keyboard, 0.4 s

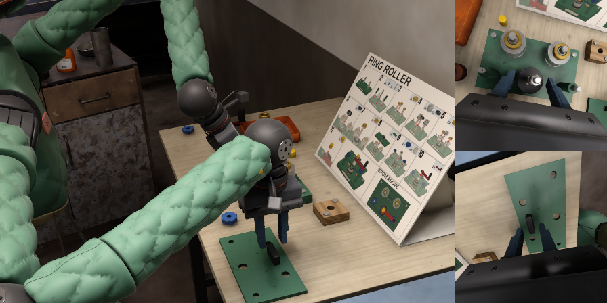R 37 641 853, 0 100 1, -96 0 -27, 32. L 2 624 1150, 50 85 14, 26 1 -97, 65. Camera 700, -4 46 89, 100 8 0

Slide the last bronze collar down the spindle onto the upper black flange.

L> d1 r69 w8 q1 j1
